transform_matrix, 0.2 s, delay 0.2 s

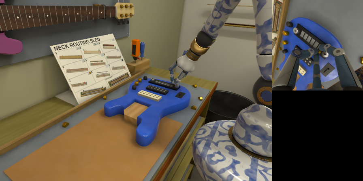R 438 -245 98, 46 0 -89, -89 -1 -46, 10, tips 0 -7 143, 16 4 146, -15 4 146. Base. Camera 139 558 459, 49 -75 -45, -83 -56 3
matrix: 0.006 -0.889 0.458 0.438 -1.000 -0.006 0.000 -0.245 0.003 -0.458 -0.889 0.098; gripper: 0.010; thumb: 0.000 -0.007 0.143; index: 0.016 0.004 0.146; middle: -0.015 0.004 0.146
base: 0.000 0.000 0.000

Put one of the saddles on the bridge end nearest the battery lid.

matrix: -0.001 -0.863 0.505 0.440 -0.999 0.025 0.041 -0.245 -0.048 -0.504 -0.862 0.097; gripper: 0.000; thumb: 0.000 -0.007 0.142; index: 0.002 0.002 0.140; middle: -0.001 0.001 0.140
